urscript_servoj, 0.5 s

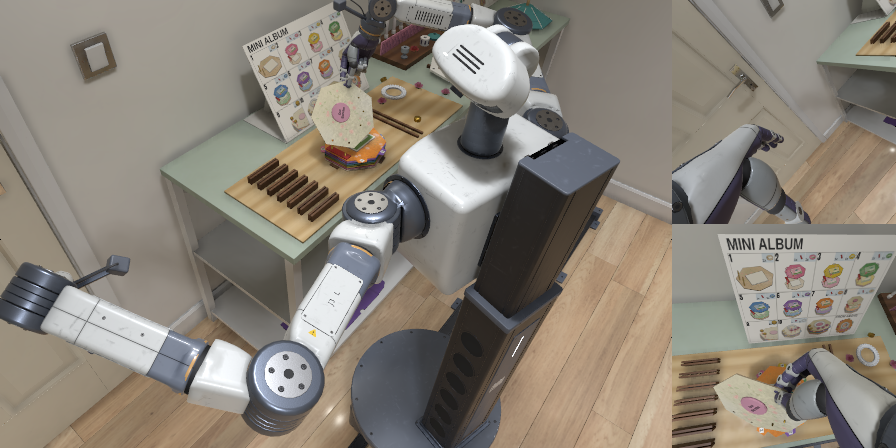R joints 104 38 -88 89 100 -82 78, 573 -102 222, -36 46 -81, 84 -21 -50, 0, tips 15 43 123, 23 53 125, 6 53 125, -10 43 56, -22 42 51. L joints 84 124 -68 86 114 -77 -37, 229 703 223, 0 0 -100, -100 0 0, 96, tips 15 12 123, 21 -106 124, 4 -106 125, -13 -107 122, -28 -104 102. Torso joints 577. Base. Camera -374 631 925, 55 -41 -72, -58 -81 1
servoj([1.8174, 0.6598, -1.5437, 1.5496, 1.7401, -1.4262, 1.3569]) # right
rq_move(255) # right
set_thumb([0.015, 0.043, 0.123]) # right
set_index([0.023, 0.053, 0.125]) # right
set_middle([0.006, 0.053, 0.125]) # right
set_ring([-0.010, 0.043, 0.056]) # right
set_little([-0.022, 0.042, 0.051]) # right
servoj([1.4701, 2.1728, -1.1893, 1.5004, 1.9937, -1.3502, -0.6389]) # left
rq_move(0) # left
set_thumb([0.015, 0.012, 0.123]) # left
set_index([0.021, -0.106, 0.124]) # left
set_middle([0.004, -0.106, 0.125]) # left
set_ring([-0.013, -0.107, 0.122]) # left
set_little([-0.028, -0.104, 0.102]) # left
set_torso([0.577])
set_base([0.000, 0.000, 0.0000])

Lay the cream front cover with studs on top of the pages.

servoj([1.6956, 0.7484, -1.5249, 1.4799, 1.9056, -1.4354, 1.4781]) # right
set_thumb([0.024, 0.090, 0.087]) # right
set_index([0.016, 0.027, 0.110]) # right
set_middle([0.003, 0.027, 0.107]) # right
set_ring([-0.011, 0.044, 0.055]) # right
set_little([-0.021, 0.041, 0.051]) # right
set_base([0.000, 0.000, 0.0002])
